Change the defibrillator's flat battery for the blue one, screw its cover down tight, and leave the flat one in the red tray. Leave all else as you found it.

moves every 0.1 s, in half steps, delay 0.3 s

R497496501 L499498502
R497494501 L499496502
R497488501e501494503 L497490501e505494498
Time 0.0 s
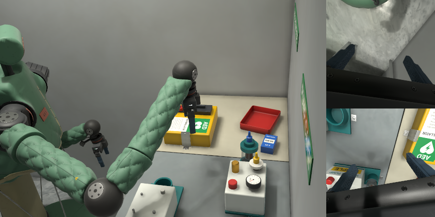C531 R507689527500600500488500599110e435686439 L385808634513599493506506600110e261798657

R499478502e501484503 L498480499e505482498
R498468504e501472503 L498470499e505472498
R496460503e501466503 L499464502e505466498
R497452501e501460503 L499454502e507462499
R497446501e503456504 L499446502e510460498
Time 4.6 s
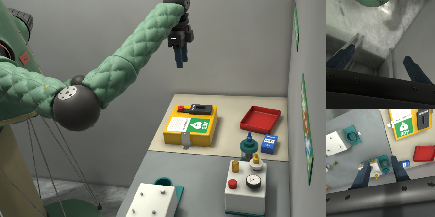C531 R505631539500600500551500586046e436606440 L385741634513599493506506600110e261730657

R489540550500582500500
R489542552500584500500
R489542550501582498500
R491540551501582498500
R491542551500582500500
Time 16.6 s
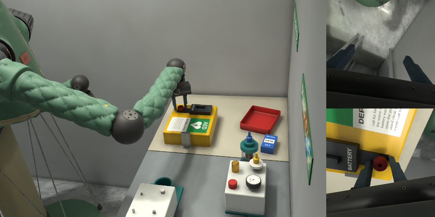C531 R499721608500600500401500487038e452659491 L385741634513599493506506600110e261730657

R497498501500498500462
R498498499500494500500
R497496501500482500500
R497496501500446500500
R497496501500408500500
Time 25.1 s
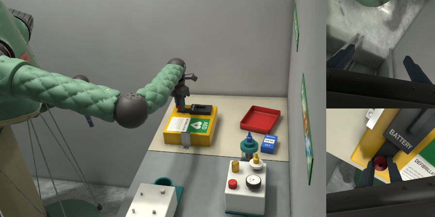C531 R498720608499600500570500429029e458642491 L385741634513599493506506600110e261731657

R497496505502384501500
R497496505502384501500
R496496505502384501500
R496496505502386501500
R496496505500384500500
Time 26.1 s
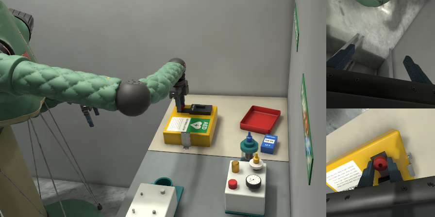C531 R499720608500600500529500596029e461632493 L385741634513599493506506600110e261731657

R495496502499386502500
R495496502500390500500e506484512
R495496502500430500500
R496496500498474499500
hold
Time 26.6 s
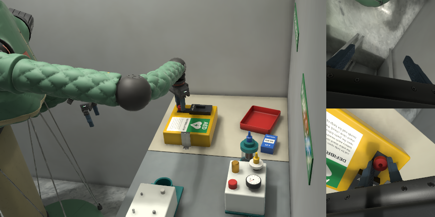C531 R499720608500600501434500575029e462627494 L385741634513599493506506600110e261730657

hold
R496496500500506500510
R496496500500518500509
R496496500498556499500
R497498501497592501500
R497498501499612502500
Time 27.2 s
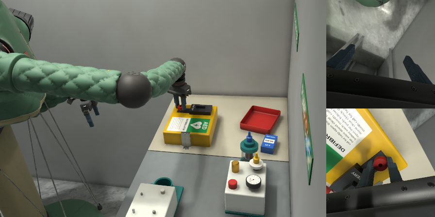C531 R499720608500600501427500568037e462627494 L385741634513599493506506600110e261730657

R497498501500616500500
R498498499501614498500
R498498499500614500500
R498496499500614500500e498516504
R497498501500616500500
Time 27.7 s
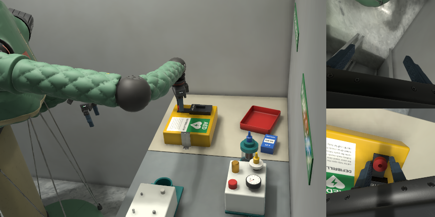C531 R498720609500600500504500600038e461631493 L385741634513599493506506600110e261730657

R497498501500616500500
R498498499500616500500
R498496499500614500500
R498496499500616500500
R497498501500614500500
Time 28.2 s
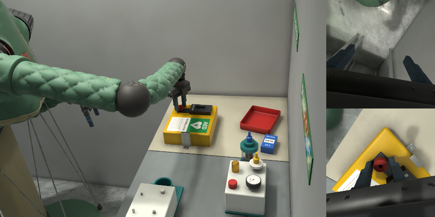C531 R498720609499600500588501548038e460636492 L385741634513599493506506600110e261731657

R499496502498616499500e497518505
R497498501498614499500
R497498501500616500500
R498498499500616500500
R498498499500616500500
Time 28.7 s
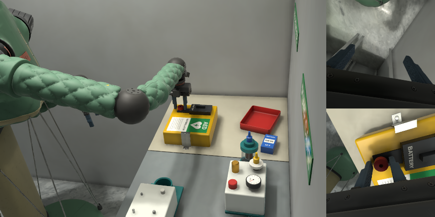C531 R499720609500600500586500450038e459641492 L385741634513599493506506600110e261731657

R498498499498616499500
R498496499498616499500
R497496501500616500500e493526506
R497498501501614498500
R497498501500616500500
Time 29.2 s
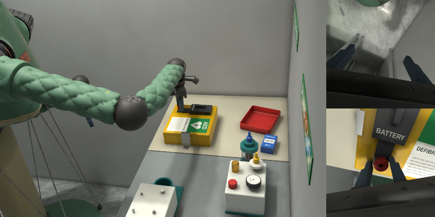C531 R499720608500600500501500400038e457648491 L385741634513599493506506600110e261731657

R497498501500606500500
R500496500500570500500
R498498499500528500500
hold
hold
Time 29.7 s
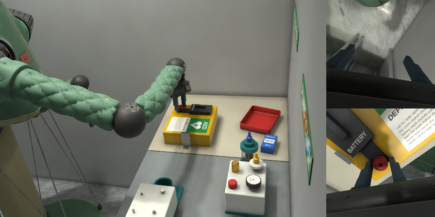C531 R499720608500600500417500444038e454655491 L385741634513599493506506600110e261731657

R497496501498494499462
R497496501498482499500
R497496501500446500500
R497496501500408500500
R497496501500388500500e512468503
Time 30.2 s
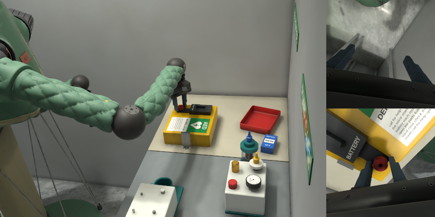C531 R499720608500600500416500446029e455654491 L385741634513599493506506600110e261731657

R497496501500384500500
R499496502501386498500
R499496502501386498500
R499496502500386500500
R499496502500386500500
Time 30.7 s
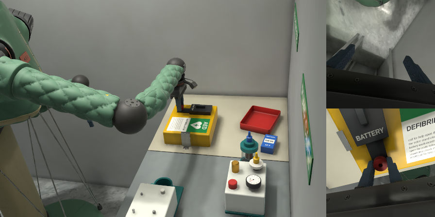C531 R498720608500600500486500401028e457647491 L385741634513599493506506600110e261730657

R498496504501382498500
R498496504501384498500e510472507
R498496504500384500500
R498496504500386500500
R498496504502384501500
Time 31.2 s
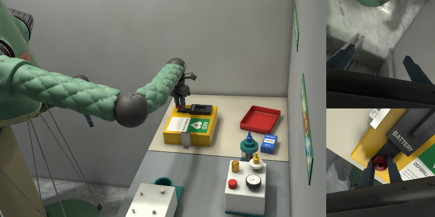C531 R499720608500600500578500437028e459640491 L385741634513599493506506600110e261731657

R496496503502382501500
R496496505500382500500
R496496505500386500500
R496496505502386501500
R496496505500382500500
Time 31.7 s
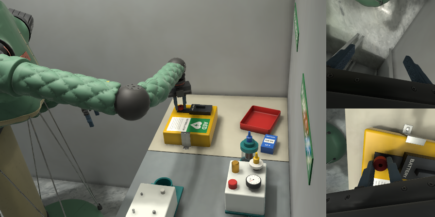C531 R499720608500600500594500535028e460635492 L385741634513599493506506600110e261731657

R494496504500386500500e506480510
R494496504502386501500
R495496502499384502500
R495496502500384500500
R495496502500384500500
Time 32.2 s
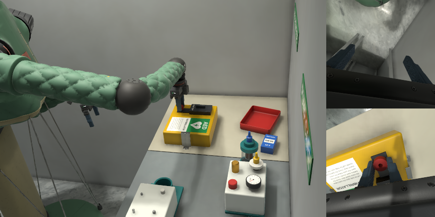C531 R499720608500600500520500598028e462630493 L385741634513599493506506600110e261731657

R495496502499392502500
R495496502499430502500
R495496502500470500500
hold
hold
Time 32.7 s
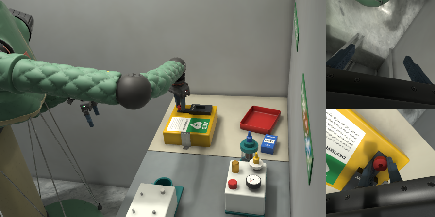C531 R499720608500600500429500571028e462627494 L385741634513599493506506600110e261731657

R496496500500506500510
R496496500500520500500
R496496500499556502500
R497498501499592502500
R497498501500612500500e498514504
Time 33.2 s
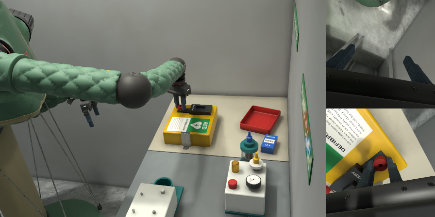C531 R499720608500600500427500568036e462627494 L385741634513599493506506600110e261731657

R497498501500616500500
R498496499500616500500
R498498499500614500500
R498496499500616500500
R497498501500614500500
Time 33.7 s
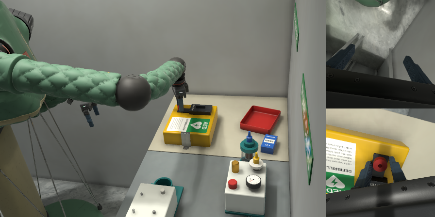C531 R498720609499600500503500600038e462630493 L385741634513599493506506600110e261730657

R497498501500618500500
R498498499498614499500
R500496500498616499500e498516504
R497498501500616500500
R497498501500616500500
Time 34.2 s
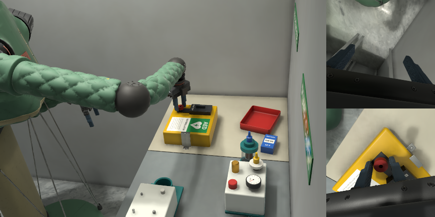C531 R498720608499600501588500548038e460636492 L385741634513599493506506600110e261730657

R498498499500616500500
R500496500498616499500
R498498499498616499500
R497498501501614498500
R497496501501614498500e493524501
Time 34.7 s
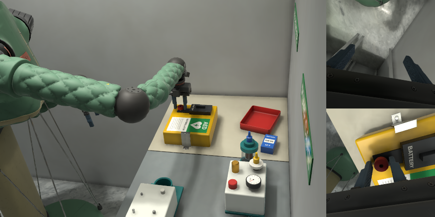C531 R499720608500600500586501449038e459641491 L385741634513599493506506600110e261731657

R497496501500616500500
R497496501500616500500
R498500499500614500500
R498498499500616500500
R498496499500616500500e494526508
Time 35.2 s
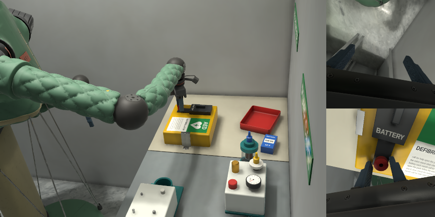C531 R499720609500600500501500400038e457647491 L385741634513599493506506600110e261731657

R497498501500614500500
R499498502500614500500
R497498501500608500500
R498496499498572499500
hold
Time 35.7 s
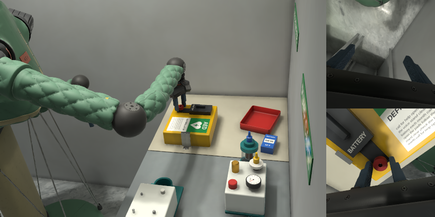C531 R499720608500600500415500448038e454655491 L385741634513599493506506600110e261731657

R497498501500504500500
R497498501
R497496501500498500462
R500496500500494500500
R497498501500482500500
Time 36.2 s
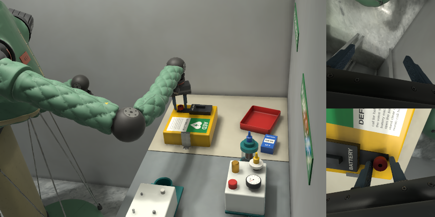C531 R498720608500600500401500487038e453657491 L385741634513599493506506600110e261731657

R497496501500446500500
R497496501500408500500e512472503
R497496501499390502500
R497496501499386502500
R497496501500384500500
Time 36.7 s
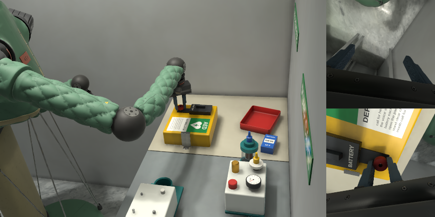C531 R499720608500600500408500462029e455654491 L385741634513599493506506600110e261731657

R497494501499384502500
R497494501499384502500
R497494501500386500500e512470508
R497494501500384500500
R497494501500384500500
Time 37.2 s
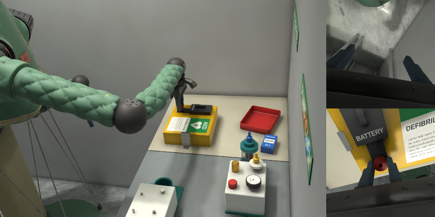C531 R499720608500600500485500401029e457647491 L385741634513599493506506600110e261731657

R497494501500386500500
R496494503500384500500
R496492503500382500500
R496492503500384500500
R496492503500384500500
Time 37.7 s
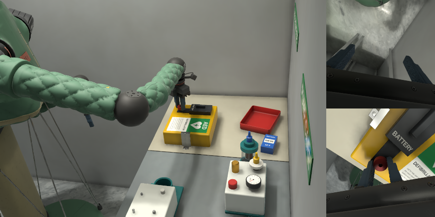C531 R499720608500600500577500436029e459640491 L385741634513599493506506600110e261731657

R496492503500384500500e508476511
R496492503500382500500
R496492503500386500500
R496490503500386500500
R496490503500384500500
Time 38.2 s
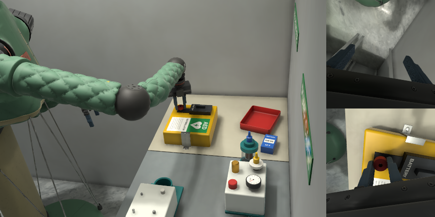C531 R499720608500600500594500535029e461634492 L385741634513599493506506600110e261731657

R496490503500386500500
R496490503500384500500
R496490503500384500500
R497496501500384500500e506484512
R497498501500386500500
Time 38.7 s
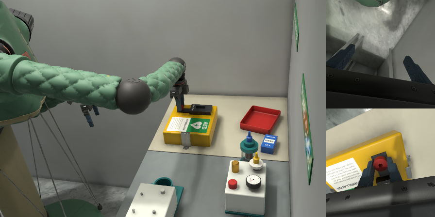C531 R499719608500600500520500598029e462630493 L385741634513599493506506600110e261730657

R497498501500390500500
R497498501500430500500
hold
hold
hold
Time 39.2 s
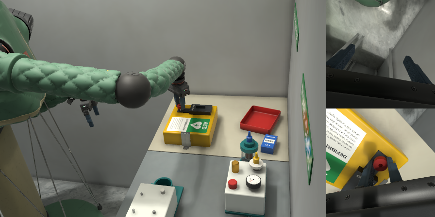C531 R499719608500600500429500570029e462626493 L385741634513599493506506600110e261730657

R496486498500508500500
R494478493500520500500
R489478466500536500500
R482492440500550500500
R480510431500560500500
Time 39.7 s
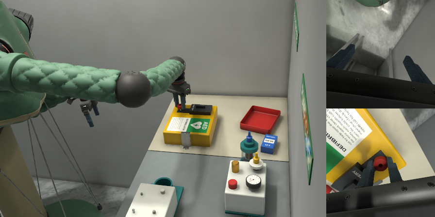C531 R498717608500600500428500569029e462625492 L385741634513599493506506600110e261730657

R483526443500560500500
R489530468499542502500
R495524491499520502500
R499514502498508499500
hold
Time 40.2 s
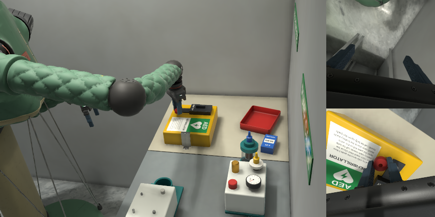C531 R495720595500600501467500594029e458628480 L385741634513599493506506600110e261730657

hold
hold
R496500500500500500512
hold
R497500501500498500500
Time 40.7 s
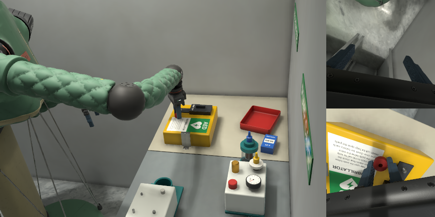C531 R495722594500600500472500596029e458629480 L385741634513599493506506600110e261730657

hold
R497494501500500500500
R498484499500506496500
R502470501498512490500
R508446502496522480500e507464503
R517428506496534471500
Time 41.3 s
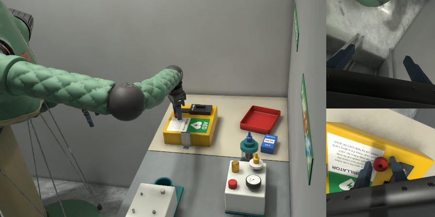C531 R495722594500600500473500596041e458628480 L385741634513599493506506600110e261730657

R543430516497544463500
R569448528499546460500
R583468535501544461500
R580480538503536466500
R560488528503526475500
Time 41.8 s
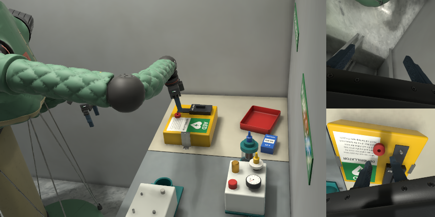C531 R501708596523597495501505600041e460620483 L385741634513599493506506600110e261731657

R536490517501516483500
R514492507
R504496500500502496500
R498498499
hold
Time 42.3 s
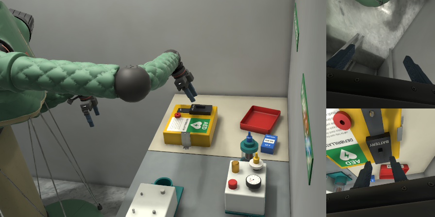C531 R517705603542590488527501596041e463620493 L385741634513599493506506600110e261731657

hold
hold
R504508497
R511520496
R519536493502500501500
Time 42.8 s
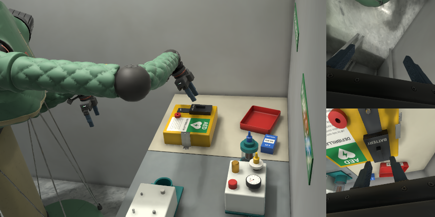C531 R517705603543589488527500596041e463620493 L385741634513599493506506600110e261731657

R521544492
R517540492
R511526496
R505512498
R500502500
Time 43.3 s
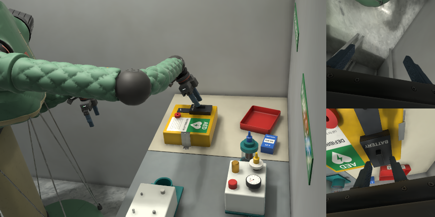C531 R522714602542590488527500596041e463625494 L385741634513599493506506600110e261731657

hold
hold
R497496501500500500460
hold
hold
hold
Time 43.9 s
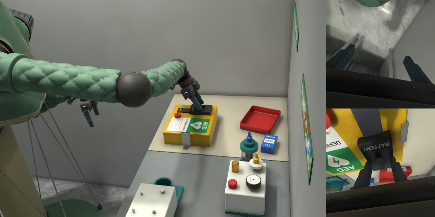C531 R523716601543590489527500596041e463626494 L385741634513599493506506600110e261731657

hold
hold
R498486499
R498464499
R495446491
R490440475
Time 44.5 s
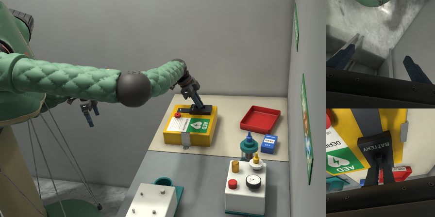C531 R523715601542590489527500596011e463626494 L385741634513599493506506600110e261731657

R485454448
R478478421
R472498405
R472508400
R477522423
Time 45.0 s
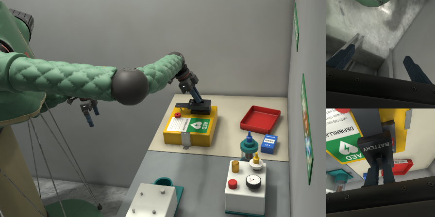C531 R520705592543590489527499596011e460619483 L385741634513599493507506600110e261731657

R485544457
R493552486
R498540499
R499522502
hold
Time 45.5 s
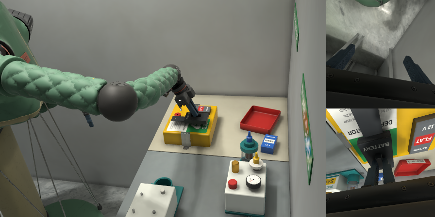C531 R516713575542590489527499596011e454622469 L385741634513599493506506600110e261731657

hold
hold
hold
R499498502 L500500500
hold
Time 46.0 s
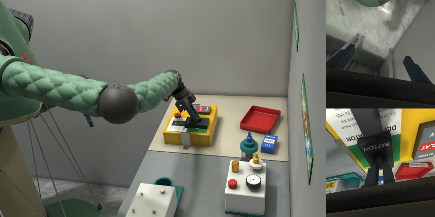C531 R516716575543590489527499596011e454624469 L385741634513599493506506600110e261731657

L499500502
hold
R497498501500500500540
R497498501500500500540
R497498501500500500540
R496496503500500500540
R496496503500500500530
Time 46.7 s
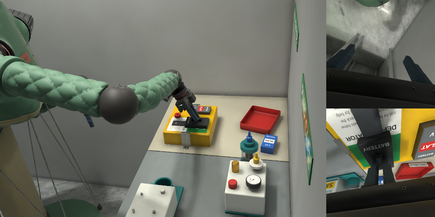C531 R516716575543590489527499596011e454624469 L385741634513599493506506600110e261731657

hold
hold
R499496502
hold
R497488501
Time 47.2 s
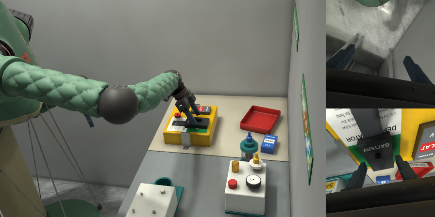C531 R516716575542590489527499596068e454624469 L385741634513599493506506600110e261731657

R496476503
R502458519
R509448542
R516458569
R522480590
R526504599498500499500
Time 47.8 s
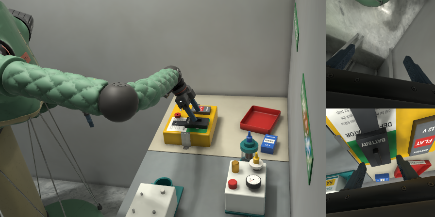C531 R517709579543590489527499596068e455621472 L385741634513599493506506600110e261731657

R524520593
R515540567
R505556531
R498556504
R496540498
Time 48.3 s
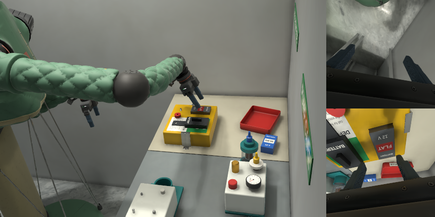C531 R523711601542590488527500596068e462624493 L385741634513599493507506600110e261731657

R499520497
hold
hold
hold
R498496499500500500460
